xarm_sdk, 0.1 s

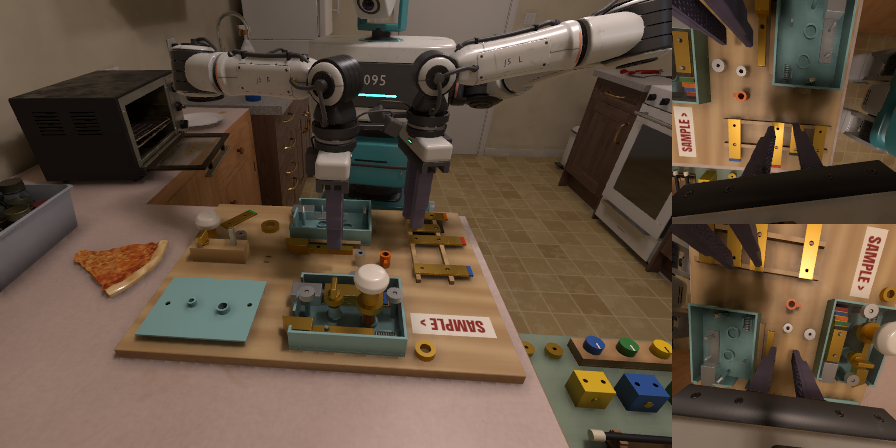R 462 -18 978, 0 -1 -100, 99 14 0, 29. L 358 113 975, 0 -1 -100, -93 -36 0, 32. Base. Camera 968 95 1331, -83 -18 -53, -22 98 0
right.set_servo_cartesian([462.2, -18.1, 977.6, -179.9, 0.3, 98.1])
right.set_gripper_position(190)
left.set_servo_cartesian([358.1, 113.3, 974.7, 179.8, -0.4, -68.8])
left.set_gripper_position(215)
base.move(0.0, 0.0, 0.0)

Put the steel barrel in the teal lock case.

right.set_servo_cartesian([457.8, 18.3, 967.6, -180.0, 0.0, 98.1])
left.set_servo_cartesian([362.2, 144.3, 957.7, 179.9, 0.3, -79.3])
base.move(0.0, 0.1, 0.0)
